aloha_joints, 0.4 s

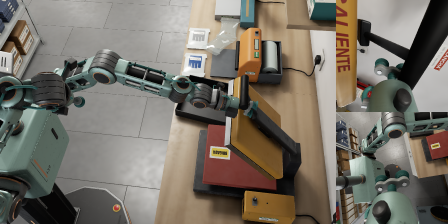R joints 166 18 72 78 52 -88 105, 323 -17 731, -11 49 -87, 99 3 -11, 40. L joints 131 -8 1 61 4 5 -83, 861 171 510, 97 -2 -26, 26 1 97, 40. Torso joints 793. Camera 735 -581 1518, -14 57 -81, 99 15 -6
[2.294, -0.138, 0.014, 1.070, 0.074, 0.083, -1.450, 1.00, 2.906, 0.307, 1.249, 1.366, 0.912, -1.540, 1.831, 1.00, 0.793]

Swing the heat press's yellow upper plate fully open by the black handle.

[2.170, -0.135, -0.010, 0.797, 0.071, -0.023, -1.462, 1.00, 2.903, 0.306, 1.243, 1.364, 0.909, -1.542, 1.828, 1.00, 0.793]
